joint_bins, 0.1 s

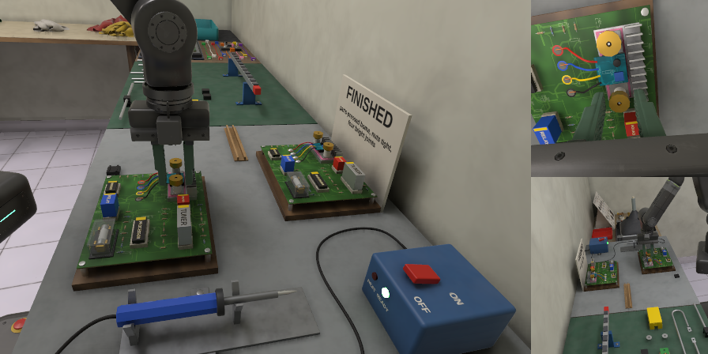R joints -29 35 107 0 38 103, 431 129 72, 0 0 -100, 96 28 0, 30. Torso joints 428. Base. Camera 613 -329 361, -7 86 -51, 99 12 7

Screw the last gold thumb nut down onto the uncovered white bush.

128 128 128 128 128 85 70 128 128 128 128
